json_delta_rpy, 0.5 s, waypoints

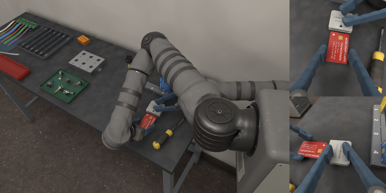R 331 450 34, 0 85 -53, 100 0 0, 24. L 226 491 21, 67 -19 -72, -28 -96 0, 53. Camera -304 311 868, 62 19 -76, 20 -98 -8

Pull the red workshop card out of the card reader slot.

{"right": {"position": {"x": 0.0, "y": -0.1, "z": -5.6}, "rotation": {"roll": -0.2, "pitch": -0.2, "yaw": 0.3}}, "left": {"position": {"x": -4.3, "y": 1.1, "z": 0.0}, "rotation": {"roll": 0.1, "pitch": 0.1, "yaw": 0.1}, "grip": 0.40}}
